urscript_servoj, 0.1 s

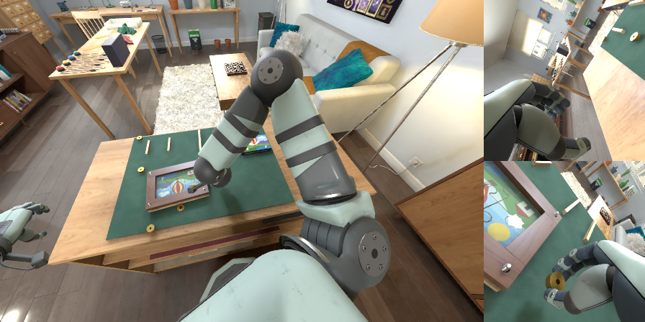R joints 126 12 46 129 65 21 41, 441 -143 61, 0 0 -100, 93 -36 0, 18, tips 13 23 104, 21 54 106, 6 54 105, -9 36 47. L joints 161 51 -5 125 1 24 -66, 523 328 158, 41 10 -91, -89 27 -37, 47, tips 12 -10 104, 17 -69 105, 3 -69 105, -11 -69 102. Torso joints 675. Base. Head -34 52. Camera 116 -40 601, 51 -34 -79, -56 -83 0
servoj([2.1954, 0.2059, 0.7968, 2.2570, 1.1421, 0.3749, 0.7083]) # right
rq_move(197) # right
set_thumb([0.013, 0.023, 0.104]) # right
set_index([0.021, 0.054, 0.106]) # right
set_middle([0.006, 0.054, 0.105]) # right
set_ring([-0.009, 0.036, 0.047]) # right
servoj([2.8119, 0.8944, -0.0815, 2.1745, 0.0257, 0.4197, -1.1604]) # left
rq_move(107) # left
set_thumb([0.012, -0.010, 0.104]) # left
set_index([0.017, -0.069, 0.105]) # left
set_middle([0.003, -0.069, 0.105]) # left
set_ring([-0.011, -0.069, 0.102]) # left
set_torso([0.675])
set_base([0.000, 0.000, 0.0000])
set_head([-0.5885, 0.9110])

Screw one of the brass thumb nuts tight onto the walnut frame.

servoj([2.2178, 0.1602, 0.8372, 2.2422, 1.1571, 0.3166, 0.7392]) # right
rq_move(242) # right
set_thumb([0.014, 0.037, 0.100]) # right
set_index([0.019, 0.046, 0.103]) # right
set_middle([0.005, 0.048, 0.103]) # right
servoj([2.8108, 0.8948, -0.0812, 2.1731, 0.0253, 0.4188, -1.1607]) # left
rq_move(106) # left
set_thumb([0.012, -0.009, 0.105]) # left
set_index([0.018, -0.070, 0.105]) # left
set_middle([0.003, -0.069, 0.106]) # left
set_base([0.000, 0.000, 0.0003])
